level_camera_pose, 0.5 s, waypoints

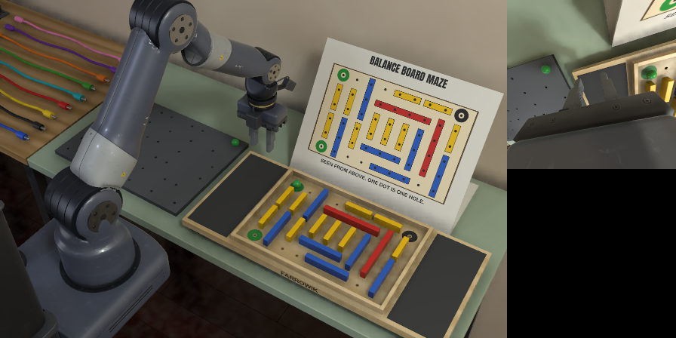R -1 1041 1209, -1 100 -1, 83 0 -55, 34. Base. Camera 1130, -1 68 73, 100 2 0
R500760552499600499583500445034 B500500500

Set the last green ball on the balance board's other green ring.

R484765571499600499583500445034
